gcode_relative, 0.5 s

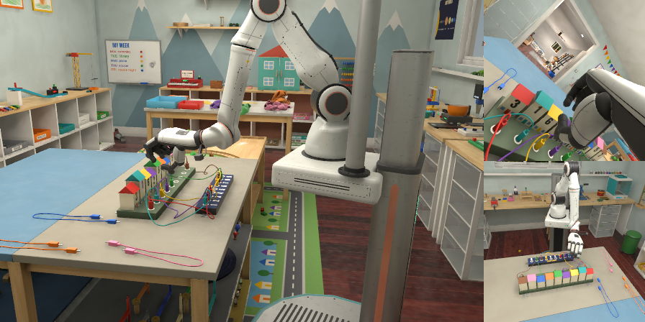R 606 199 915, 58 -9 -81, 80 21 56, 9, tips 24 45 155, 25 88 157, 8 61 105, -14 57 94, -30 55 84. Base. Camera -275 1302 1338, 43 -86 -28, -89 -45 2

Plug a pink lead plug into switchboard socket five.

G91 G1 X-30.7 Y116.4 Z-14.1 A15.1 B3.2 C-15.8 S8.5
